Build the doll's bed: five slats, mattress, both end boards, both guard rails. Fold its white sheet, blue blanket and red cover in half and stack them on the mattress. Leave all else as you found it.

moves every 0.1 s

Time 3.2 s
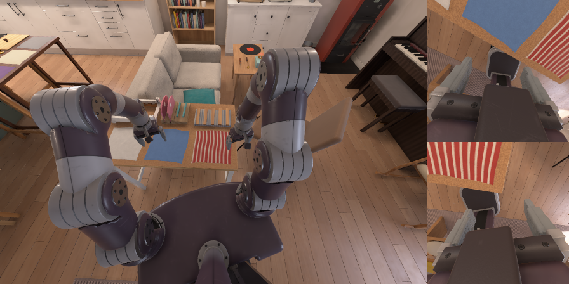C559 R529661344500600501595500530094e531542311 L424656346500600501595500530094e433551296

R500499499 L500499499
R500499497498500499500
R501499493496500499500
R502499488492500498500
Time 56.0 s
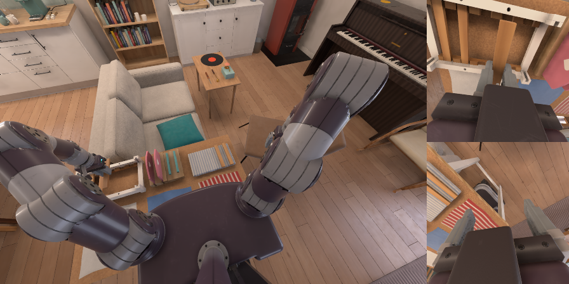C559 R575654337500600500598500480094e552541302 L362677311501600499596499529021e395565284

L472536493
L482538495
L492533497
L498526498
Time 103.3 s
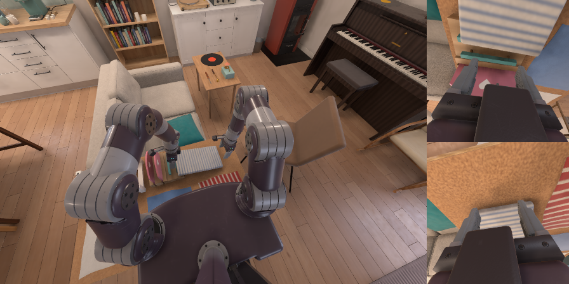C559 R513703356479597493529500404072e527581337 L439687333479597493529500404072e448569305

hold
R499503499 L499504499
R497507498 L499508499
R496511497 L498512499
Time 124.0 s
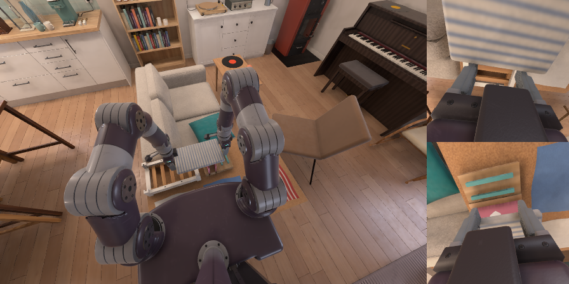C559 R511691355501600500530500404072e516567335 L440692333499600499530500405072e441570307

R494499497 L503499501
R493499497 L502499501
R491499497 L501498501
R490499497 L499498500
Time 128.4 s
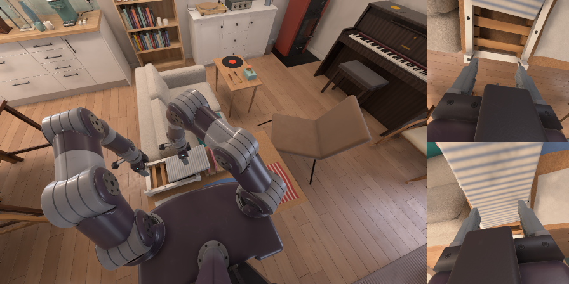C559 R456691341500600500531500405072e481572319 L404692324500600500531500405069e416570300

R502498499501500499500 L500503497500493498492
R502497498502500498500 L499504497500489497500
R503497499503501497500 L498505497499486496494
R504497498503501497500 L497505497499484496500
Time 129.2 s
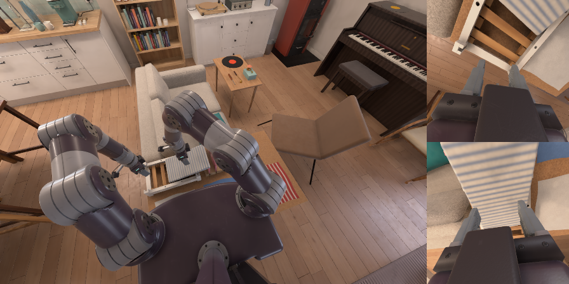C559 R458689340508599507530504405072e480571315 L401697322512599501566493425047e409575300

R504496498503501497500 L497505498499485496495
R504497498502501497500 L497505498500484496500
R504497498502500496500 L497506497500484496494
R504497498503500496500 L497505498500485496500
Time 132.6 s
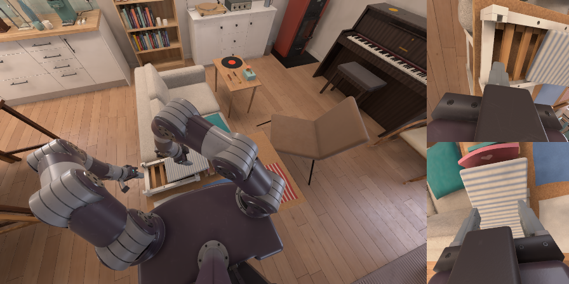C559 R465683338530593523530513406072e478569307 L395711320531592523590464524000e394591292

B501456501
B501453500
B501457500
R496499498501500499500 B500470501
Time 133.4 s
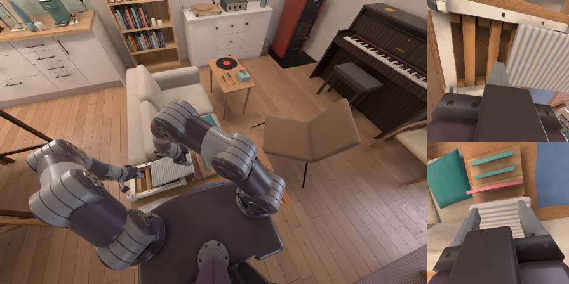C559 R464683338531592523530514406072e477570307 L393711320530592523590464524000e394591292

hold
hold
hold
hold
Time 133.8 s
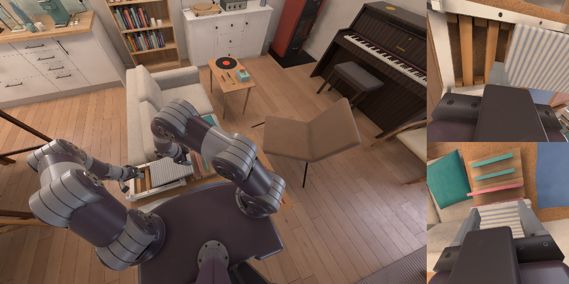C559 R463683337530593523530514406072e475570306 L392710319530593522591465524000e392591291

hold
hold
L502499500
R504502500 L504502500
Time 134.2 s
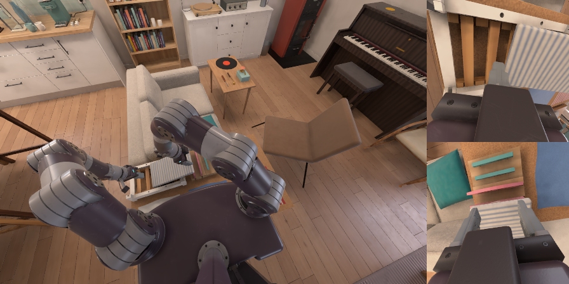C559 R463683337530593523530514406072e476570306 L393710319530593523591465524000e392591291

R504506501 L505505501
R505510502 L506509503
R506512503 L506512504500501500500
R507514504500501500500 L507513504
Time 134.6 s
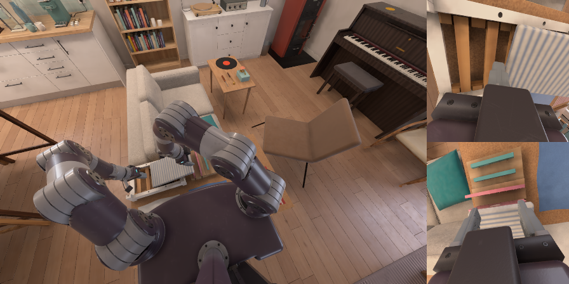C559 R465688339531592523530513405072e475573308 L395715321531593522591465523000e393595293

R507513503 L507512504
R506511502 L507510503
R505508501 L505507502
hold
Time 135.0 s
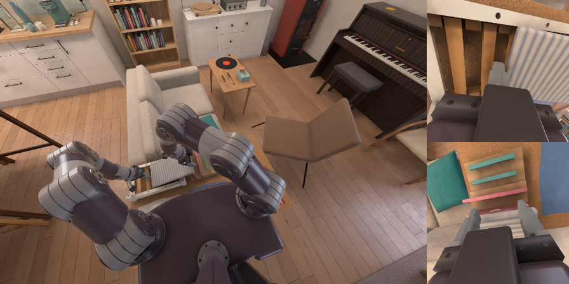C559 R467693340531592522529513405072e475577310 L397719322531593522591465523000e394599295

hold
L501499499
hold
hold
R502501500 L502500500
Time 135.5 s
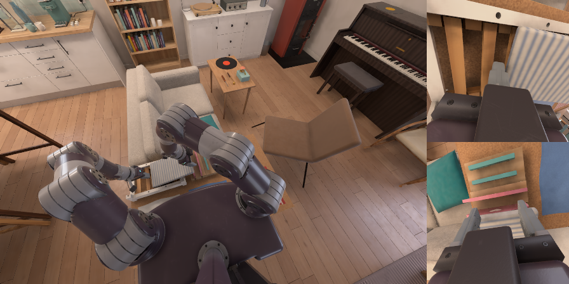C559 R467693340531592522529513405072e475577310 L397719322530593522591465523000e394599295

R502503501 L503502501
R502504501 L503503501
R502503500 L503503500
R503503500 L503502500
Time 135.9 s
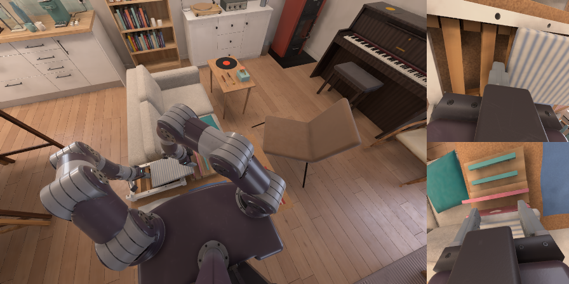C559 R467694340531592522529513405072e474578311 L398721323530593522591465523000e395601295

R503504500 L503502500
R502504500 L502502501
R502503500 L502502501
L502501500
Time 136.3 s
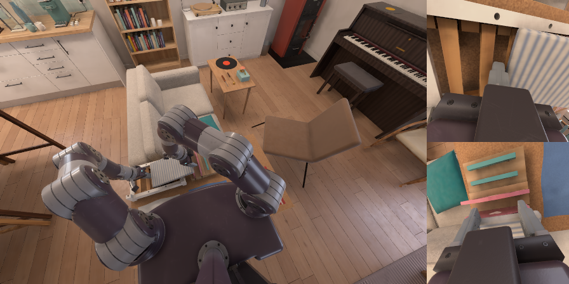C559 R468696340531592522529513405072e474579312 L398722323530593522591465523000e395602296

hold
hold
hold
R500499500 L502499499
R498500499 L504498500
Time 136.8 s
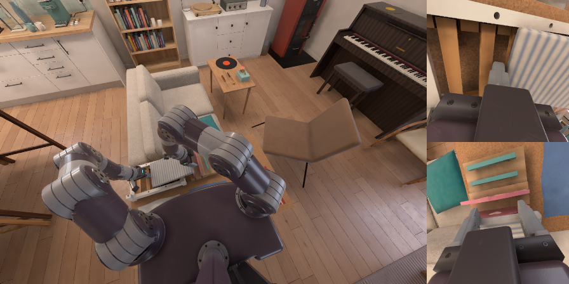C559 R468696341531592522529513405072e474580312 L399722323530593522591465523000e395602296

R496501498 L506497501
R496501498 L506497501
R496502498 L507497500
R495502498 L508497500
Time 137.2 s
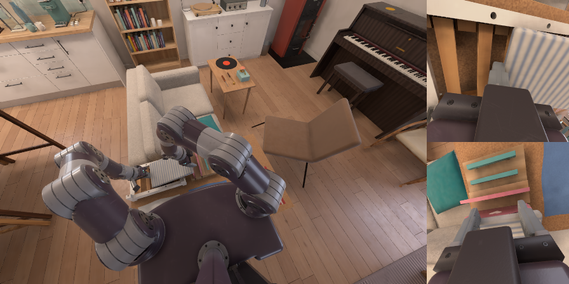C559 R467696340532592523528514405072e473580311 L400722324529593522591466523000e396601296

hold
R496502499 L507498500
hold
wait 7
R496499498 L506496500
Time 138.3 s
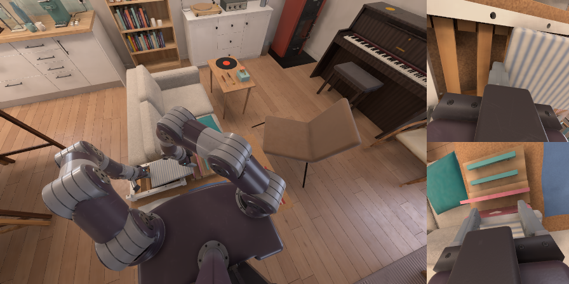C559 R467696341532592523528513405072e473581311 L400722324529593522591467523000e396601296

R496493498e499493499 L506490500e500492500
R496487498e499486500 L507483500e501486501
R496484498e498484500 L507481500e501484501
R496489498 L507487500
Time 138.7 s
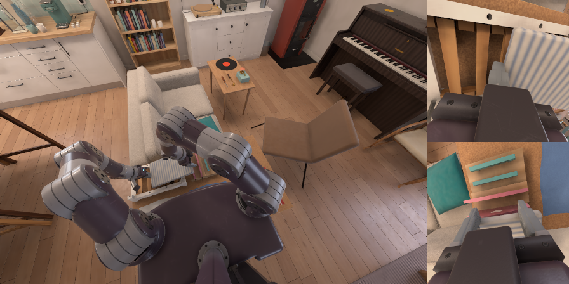C559 R467696340532592523528514405072e473581311 L400722324529593522591467523000e397601296

hold
hold
hold
hold
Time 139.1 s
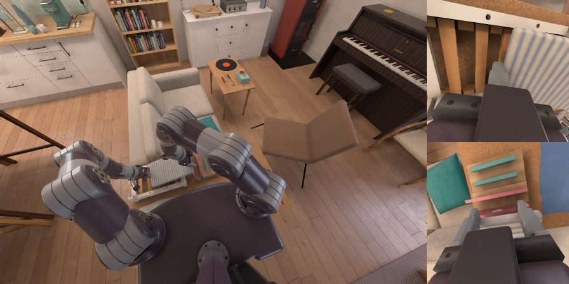C559 R467696340532592523528514405072e473580311 L400721324529593522591466523000e397601296

hold
B500503500
B500514500
B500529501
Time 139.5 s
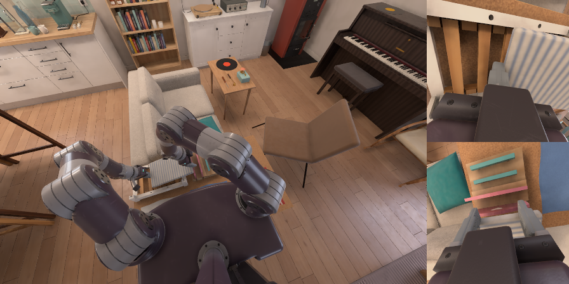C559 R466696340532592522528514405072e471580310 L398721323528593522591467523000e394601296

B499541501
B499547502
B499546502
B500538501
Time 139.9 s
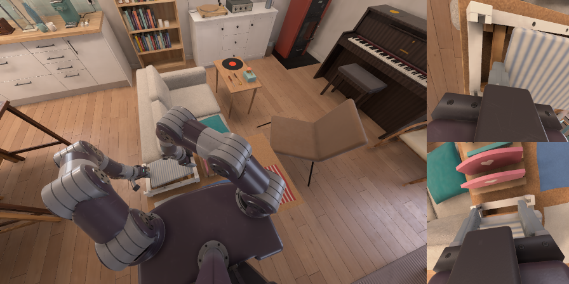C559 R468696341533592523528514405072e477580312 L401722324529593522591466523000e401601298

B500524500
hold
hold
hold
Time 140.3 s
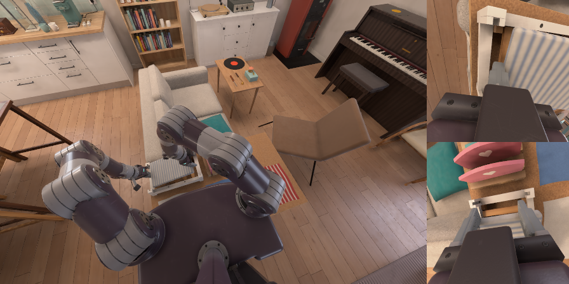C559 R468696340532592523528513405072e474580311 L401721324529593522591467523000e398600297

hold
hold
hold
hold
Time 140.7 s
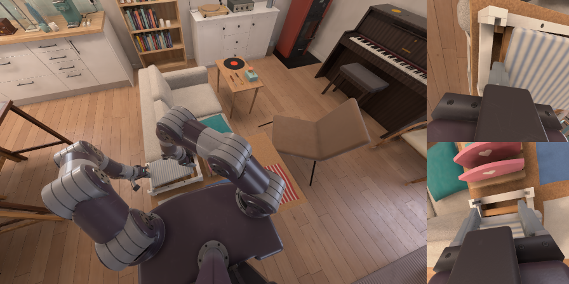C559 R467696340533592523528514405072e474580311 L400721324529593522591466523000e397601296

L508497500
hold
hold
hold
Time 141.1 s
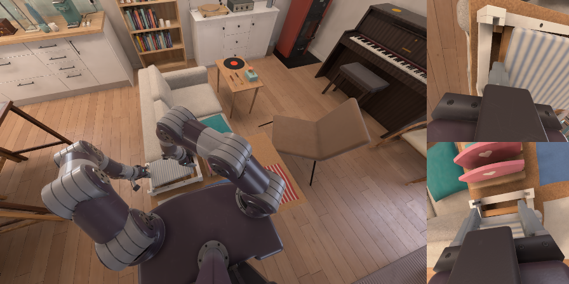C559 R467696340532592523528513405072e473580311 L400721324529593522591467523000e396601296

hold
hold
hold
hold
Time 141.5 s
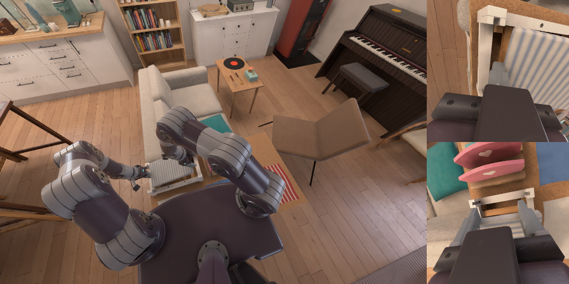C559 R467696340532592523528513405072e473580311 L400721324529593522591467523000e397601296

L507498499
hold
R495503498499499503500 L506497500500501499500
L506497501
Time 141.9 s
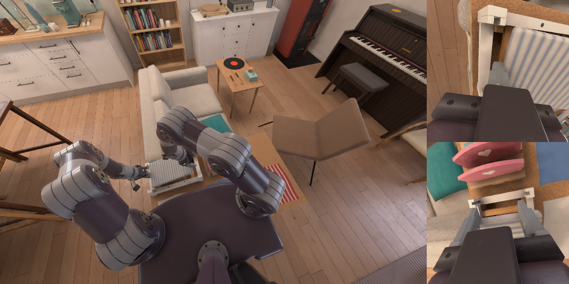C559 R467696340532592522528513405072e473580311 L400721324528594522592467523000e397600296

R496502499 L507497500500500499500
R496503500499498503500 L507498499500500499500
R496504500498498503500 L507499499
R495504500498498503500 L507498499499500499500
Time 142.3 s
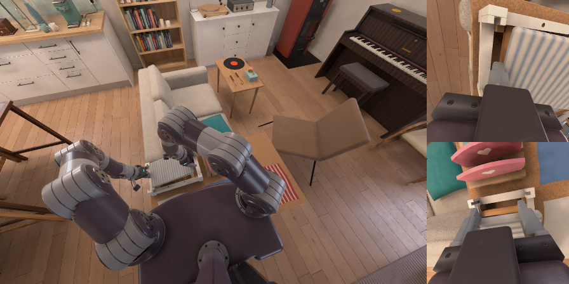C559 R467698341530593521528513405072e474581312 L399721323527594521592469524000e397600297

R495504499498499503500 L507498500
R496505499498499504500 L507497499499500500500
R496504500498498504500 L507498499
R496504500498498504500 L506498500500501500500
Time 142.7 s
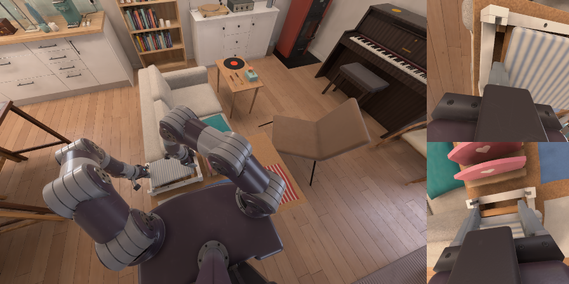C559 R468700341528594520528512405072e474582313 L399721323524595519593471525000e398599297

R496505499498499504500 L506498500499501500500
R496506499498499504500 L506498499499500500500
R495506500497498504500 L507498499499500500500
R495506500497498504500 L507498499499500500500
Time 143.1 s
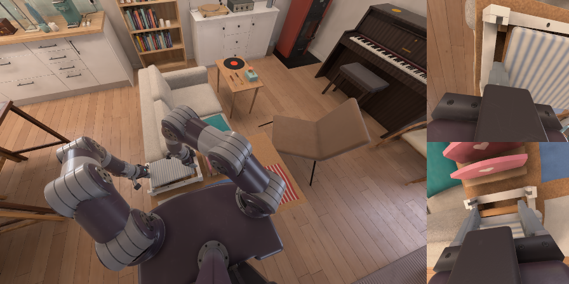C559 R468702341525595518528510405072e475583315 L399721323521596516594475525000e399599299

R496505499498499504500 L506498500499500500500
R496505499498499504500 L507499499499500500500
R496507500497498505500 L507499499499500500500
R495507500497498505500 L506499499499500500500
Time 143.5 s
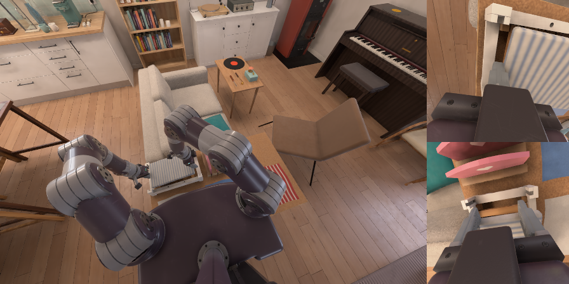C559 R468705342522596515528509404072e476585317 L399721323518597514594478526000e400598300

R495506499497499504500 L506497500499500501500
R496506499497499504500 L506497500499500501500
R496507499498499505500 L507499499499500500500
R496507499498499505500 L507499500500500500500
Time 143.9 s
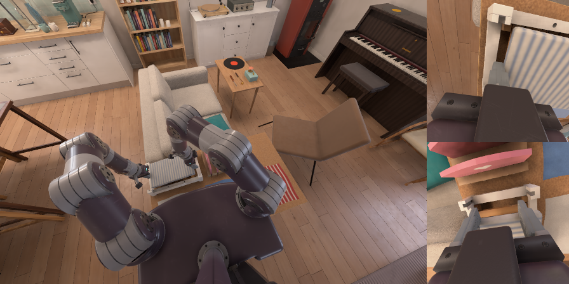C559 R468708342518597513528508404072e476586319 L398721322515598511595483527000e401597301

R495506501497498504500 L506498499499500501500
R495505501497498504500 L506498500499500501500
R496507499497499505500 L507499500499500500500
R496506498 L507499500499500500500
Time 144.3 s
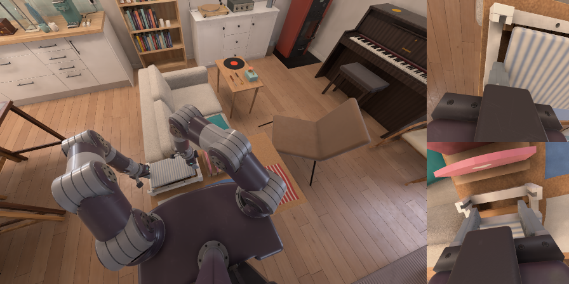C559 R469711342515598510528506404072e477588321 L398721322511599509595487528000e402596303

R495505499498499504500 L506499500499500500500
R495506500497499505500 L506498500499500501500
R495506499497499505500 L506498499499500501500
R495505499498499504500 L507499500499500500500
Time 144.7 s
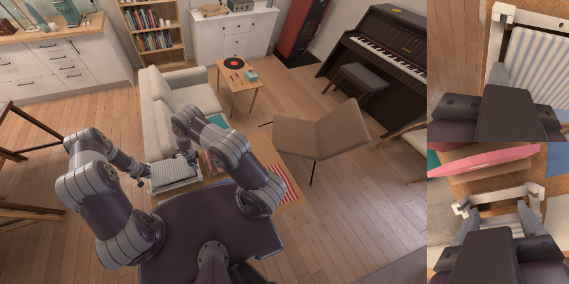C559 R469714343511599507528504404072e478590323 L398721322507600506595491529000e402596305

R495505500498499504500 L506499500499500500500
R495506500498499505500 L506499500499500500500
R495506499498499505500 L507499500499500500500
R496504499498499504500 L507499500499500500500
